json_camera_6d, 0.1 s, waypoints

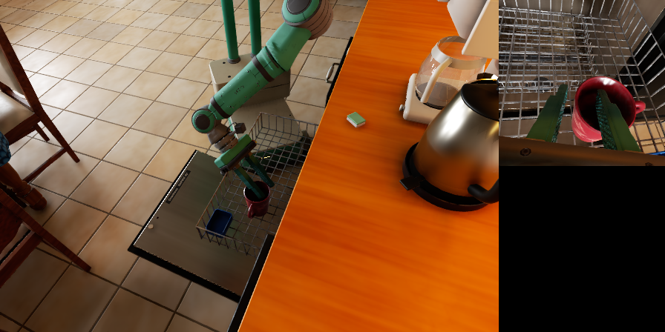R 48 70 960, 63 76 16, -59 60 -54, 41. Camera 878, -7 -63 -78
{"arm": {"position": [0.048, 0.070, 0.960], "rotation": [0.505, -0.243, -0.828, -0.592, 0.601, -0.537], "gripper": 0.041}}

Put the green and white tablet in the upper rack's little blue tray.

{"arm": {"position": [0.030, 0.015, 0.906], "rotation": [0.497, -0.239, -0.834, -0.600, 0.600, -0.529], "gripper": 0.041}}
